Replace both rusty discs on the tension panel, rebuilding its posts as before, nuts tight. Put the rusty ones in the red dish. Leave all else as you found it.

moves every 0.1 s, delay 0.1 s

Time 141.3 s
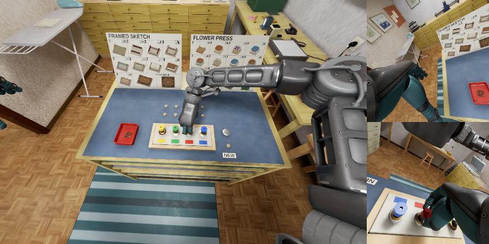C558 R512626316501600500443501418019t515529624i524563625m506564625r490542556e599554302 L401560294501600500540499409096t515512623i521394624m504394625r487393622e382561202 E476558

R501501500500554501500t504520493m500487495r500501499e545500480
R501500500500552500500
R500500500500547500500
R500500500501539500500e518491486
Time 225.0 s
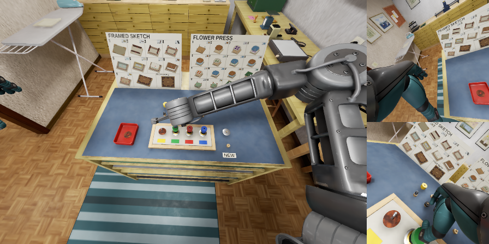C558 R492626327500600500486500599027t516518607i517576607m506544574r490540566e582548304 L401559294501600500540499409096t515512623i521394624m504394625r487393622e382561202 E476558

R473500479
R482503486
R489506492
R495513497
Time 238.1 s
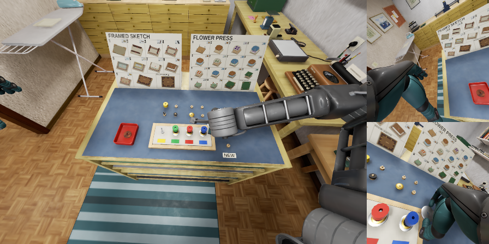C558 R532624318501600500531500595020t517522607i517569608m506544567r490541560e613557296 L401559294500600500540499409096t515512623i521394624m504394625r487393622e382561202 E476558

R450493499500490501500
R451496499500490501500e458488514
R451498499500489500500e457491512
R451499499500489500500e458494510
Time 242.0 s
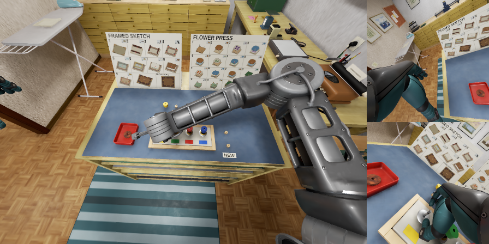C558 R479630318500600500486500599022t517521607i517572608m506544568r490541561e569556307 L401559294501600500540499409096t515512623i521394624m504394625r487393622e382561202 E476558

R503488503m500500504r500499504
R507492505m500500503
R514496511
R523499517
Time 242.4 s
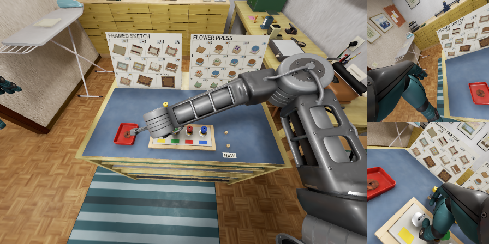C558 R480626319500600500486500599023t517521607i517573608m506544573r490540565e572554307 L401559294501600500540499409096t515512623i521394624m504394625r487393622e382561202 E476558

R531502523i499500500
R535504526e537502497
R537506528e538502495
R537507529
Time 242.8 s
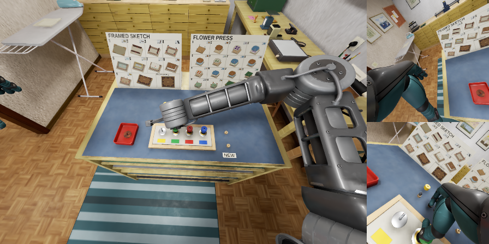C558 R494626329500600500486500599023t517521607i516573608m506544574r490540565e588555305 L401559294501600500540499409096t515512623i521394624m504394625r487393622e382561202 E476558

R538510529
R537512528
R533514525
R527514520
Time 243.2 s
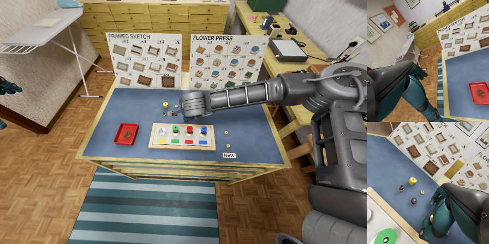C558 R509631340500600500486500599023t517521607i516573608m506544574r490540565e602560302 L401560294501600500540499409096t515512623i521394624m504394625r487393622e382561202 E476558

R519516514
R511517508
R505516504
R501514501
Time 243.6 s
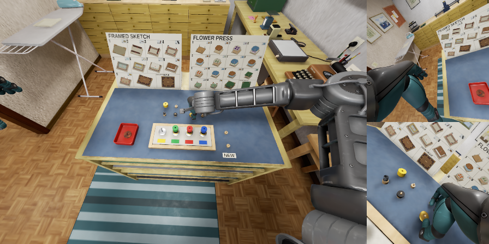C558 R516637345500600500486500599023t517521607i516573608m506544574r490540565e605562301 L401560294501600500540499409096t515512623i521394624m504394625r487393622e382561202 E476558

R500513500
R499510500
R500506500
hold
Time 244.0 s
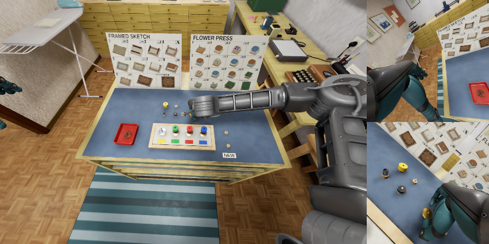C558 R517642346501600500486500599023t517521607i516573608m506544574r490540565e605565302 L401560294501600500540499409096t515512623i521394624m504394625r487393622e382561202 E476558

hold
hold
Rt501505500i501495500
hold
Ri501495500
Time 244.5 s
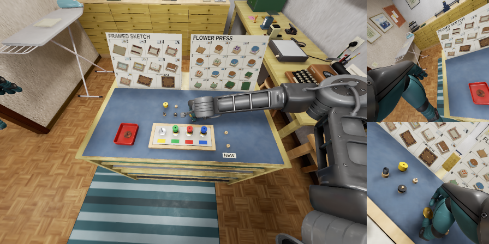C558 R517643346501600500486500599018t517524607i517569608m506544574r490540565e605565301 L401560294501600500540499409096t515512623i521394624m504394625r487393622e382561202 E476558

Rt500502500i500495500
Ri500495500
Rt500502500i501495500
Rt500499499i500499499
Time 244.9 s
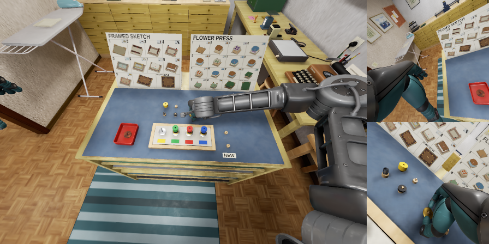C558 R517643346500600500486500599014t517526607i518565608m506544574r490540565e605565301 L401560294501600500540499409096t515512623i521394624m504394625r487393622e382561202 E476558

Rt500502498i501498498m500500499r500501499
Rt500503498i500497498m500500497r500500497
Rt500504499i500496499
R500498500m500500497r500500497
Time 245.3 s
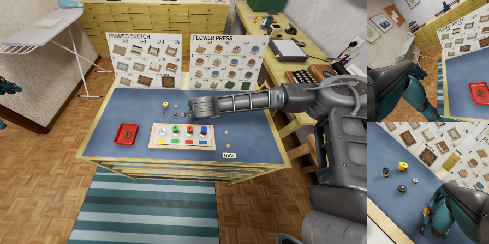C558 R517643346500600500486500599013t517526606i517565608m506544572r490540563e605565301 L401560294501600500540499409096t515512623i521394624m504394625r487393622e382561202 E476558

R500496500m500500497r500500497
R500492500i501495498m500500497e500493499
R500487500m500500497r500500497
R498484499
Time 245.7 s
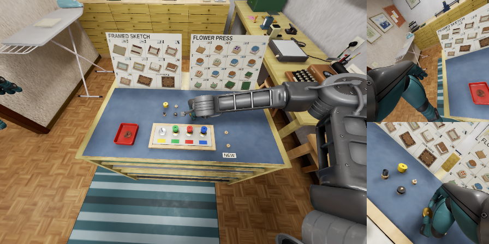C558 R517640346500600500486500599013t517527607i517565608m506544568r490540560e605563301 L401560294501600500540499409096t515512623i521394624m504394625r487393622e382561202 E476558

R495483497m500500497r500501498
R489482492
R481483486
R473485480m500501499r499501499
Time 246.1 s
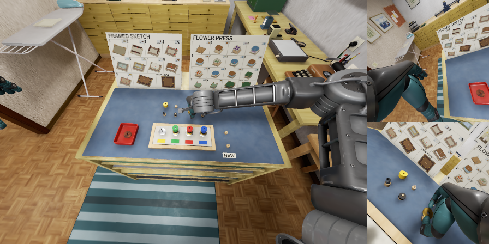C558 R512632343500600500486500599013t517527607i518565608m507544565r490541558e603560302 L401559294501600500540499409096t515512623i521394624m504394625r487393622e382561202 E476558

R467486475
R464488472
R462490471
R462493471e461491506
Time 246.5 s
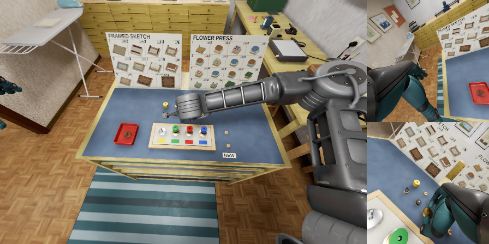C558 R500628333501600500486500599013t517527607i518565608m506545564r489542557e594557304 L401559294500600500540499409096t515512623i521394624m504394625r487393622e382561202 E476558

R462495472e460491504
R465497474
R470499477
R477502482
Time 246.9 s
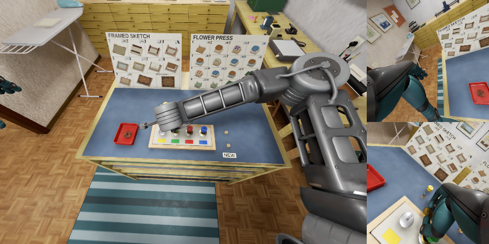C558 R485625322501600500486500599013t517527607i518565608m506545564r489542557e578554306 L401559294501600500540499409096t515512623i521394624m504394625r487393622e382561202 E476558

R485505489
R493505494
R498503498
hold
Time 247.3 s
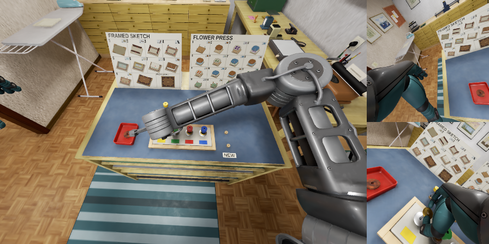C558 R479627318501600500486500599013t517527607i518565608m506545564r489542557e570554307 L401559294500600500540499409096t515512623i521394624m504394625r487393622e382561202 E476558

hold
hold
R500502501
R500503501
R500505500
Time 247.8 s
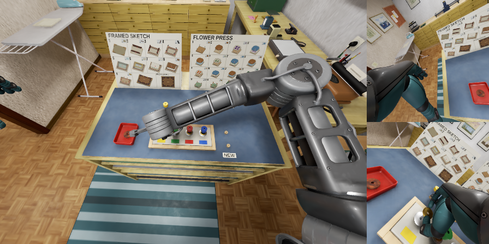C558 R479628318501600500486500599013t517527607i518565608m506545564r489542557e570555307 L401559294501600500540499409096t515512623i521394624m504394625r487393622e382561202 E476558

R500506500
R500510500
R500512500
R500514500
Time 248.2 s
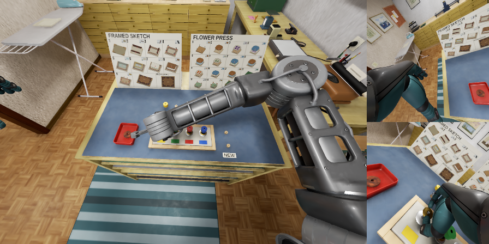C558 R479631318501600500486500599013t517527607i518565608m506545564r489542557e569557307 L401559294501600500540499409096t515512623i521394624m504394625r487393622e382561202 E476558

R500514500
R500512500
R500509500
hold
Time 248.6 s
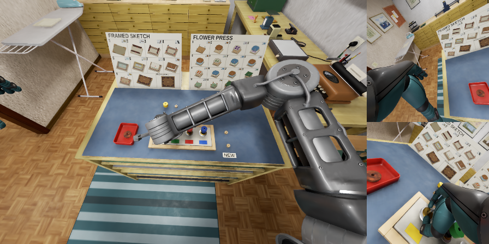C558 R479636318501600500486500599013t517527607i518565608m506545564r489542557e568559307 L401559294501600500540499409096t515512623i521394624m504394625r487393622e382561202 E476558

hold
hold
Rt500501499i500497499
R500499500t500501500i500499500
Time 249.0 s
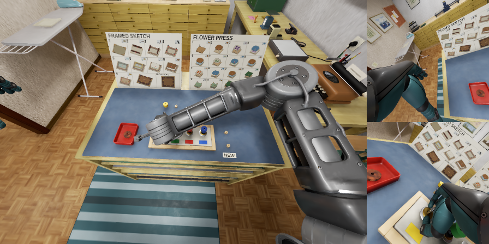C558 R479637318500600500486500599013t517527607i518565608m506545564r489542557e568559307 L401559294501600500540499409096t515512623i521394624m504394625r487393622e382561202 E476558

R500498500t500498500i500502500
R499497500
R499492500
R500486500
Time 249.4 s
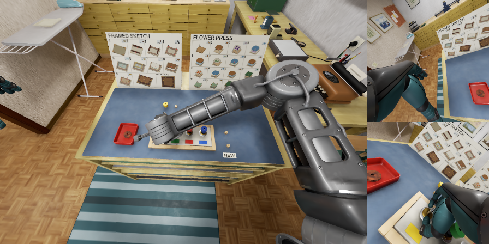C558 R479636318500600500486500599016t518525607i517567608m506545564r489542557e568559307 L401559294501600500540499409096t515512623i521394624m504394625r487393622e382561202 E476558

R501484500t500501500i500501500m500499502r500499502
R500485500m500499505r500499505
R500486500m500500506r500499506
R500486501m500500506r501499506
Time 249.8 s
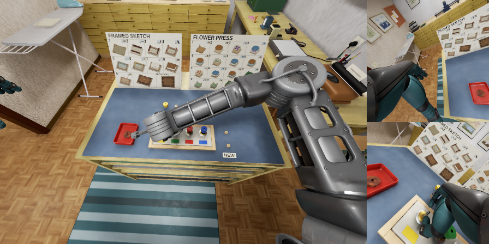C558 R479629318500600500486500599015t518526607i517568608m506544568r489541560e569556307 L401559294501600500540499409096t515512623i521394624m504394625r487393622e382561202 E476558

R502489503i500500499m500500505
R503492507
R507497515r500500501
R511500522
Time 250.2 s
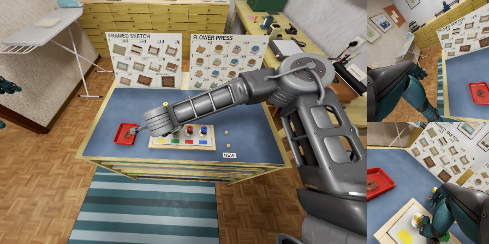C558 R480625321500600500486500599015t518526607i517568607m506544574r490540565e572554307 L401559294501600500540499409096t515512623i521394624m504394625r487393622e382561202 E476558

R516504530
R518506534
R519510537
R519512537
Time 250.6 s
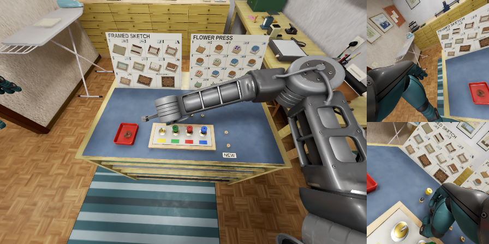C558 R488628335501600500486500599015t518526607i517568607m506544574r490540566e580557307 L401559294501600500540499409096t515512623i521394624m504394625r487393622e382561202 E476558

R517514533
R514515527
R509518518
R505519510e500505501
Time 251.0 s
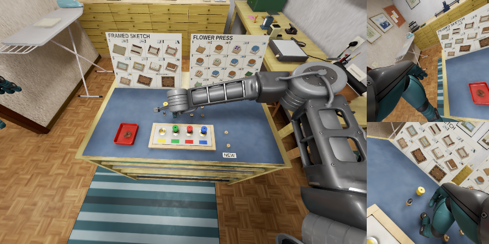C558 R493633345501600500486500599015t518526607i517568607m506544574r490540566e584560307 L401559294501600500540499409096t515512623i521394624m504394625r487393622e382561202 E476558

R502518504
R501515502
R500513500
R500510500
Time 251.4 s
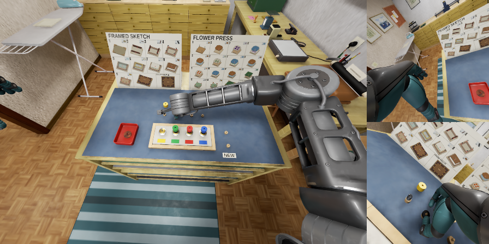C558 R494641347500600500486500599015t518526607i517568607m506544574r490540566e583563307 L401559294501600500540499409096t515512623i521394624m504394625r487393622e382561202 E476558

hold
hold
hold
Rt500505499i500495500
hold
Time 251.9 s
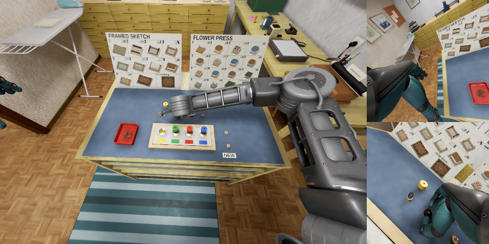C558 R494642347501600500486500599015t518526607i517568607m506544574r490540566e583563307 L401559294501600500540499409096t515512623i521394624m504394625r487393622e382561202 E476558

hold
Rt500502500i501495500
hold
Rt500497500i501495500
